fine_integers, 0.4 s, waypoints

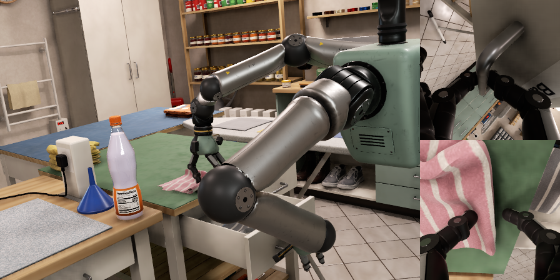R 604 133 880, -1 12 -99, -99 -17 -1, 28, tips 0 -24 145, 23 102 130, 0 22 146, -23 103 129. L 268 139 761, 60 -62 -50, 65 1 76, 0, tips 0 2 142, 23 -78 145, 0 -8 147, -23 -85 143. Base. Camera -376 1103 1347, 68 -70 -24, -73 -67 -10
60416,13347,88044,-23356,19736,1298,2847,0,-2393,14475,2303,10208,12972,0,2224,14637,-2303,10265,12903,26841,13864,76098,17016,12351,1686,0,0,209,14158,2303,-7812,14500,0,-787,14669,-2303,-8468,14272,0,0,0

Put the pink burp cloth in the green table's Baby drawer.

60338,13436,87366,-23353,19736,1290,2883,0,-2378,14460,2303,10289,12926,0,2226,14628,-2303,10329,12872,26742,13931,76226,17019,12357,1665,10,0,-1541,13110,2303,-7852,14457,0,2806,12207,-2303,-8886,14002,-11,-2,-1
